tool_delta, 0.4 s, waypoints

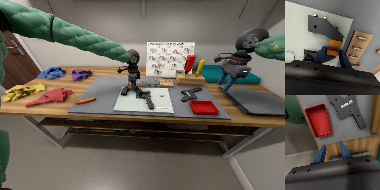R 427 280 424, 0 100 0, 6 0 100, 43. L -62 387 566, 0 100 0, 6 0 100, 43. Base. Head 3 38. Camera 434, 0 63 78, 100 0 0

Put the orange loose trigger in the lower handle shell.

R500500500 L501499484500500500500 B500500500
